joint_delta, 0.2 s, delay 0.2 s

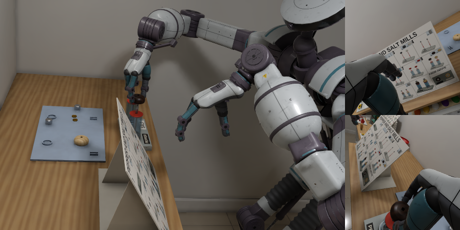R joints 118 64 -82 119 89 -59 19, 658 -179 194, -8 11 -99, 77 63 0, 29, tips 21 25 153, 22 92 154, 9 56 79. L joints 89 55 -36 140 62 -108 62, 563 211 252, 0 0 -100, -100 0 0, 119, tips 22 14 152, 30 -130 154, 6 -130 154. Torso joints 412. Base. Camera 1065 1231 809, -33 -85 -42, -94 30 13

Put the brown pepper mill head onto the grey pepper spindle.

R493502481501486521500485t501514498i502487498m500500500 L499500500500499500500500 B500500500
